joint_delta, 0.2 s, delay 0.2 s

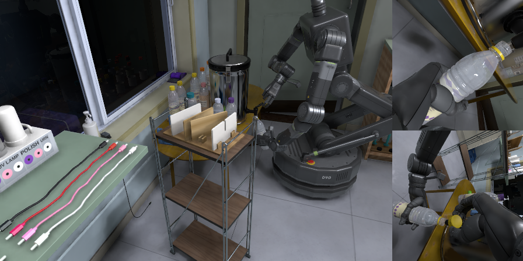R joints 45 24 -87 128 -9 -76 12, 341 34 556, 48 -15 -86, 31 95 0, 23, tips 16 28 124, 24 66 125, 6 67 125, -10 43 56, -22 42 51. L joints 30 22 -75 48 12 43 114, 351 16 353, -15 -99 -8, -94 12 32, 28, tips 17 -19 124, 24 -72 128, 4 -52 117, -13 -56 119, -28 -88 109. Torso joints 98. Base. Camera 534 1559 1278, 13 -85 -51, -99 -12 -6

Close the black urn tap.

R525507527514544491485485t501518495i499491498m501491497r500500500l501499500 L500503500507500493498485t500493500i500502500m501503498r500500500l502500500 B500500500
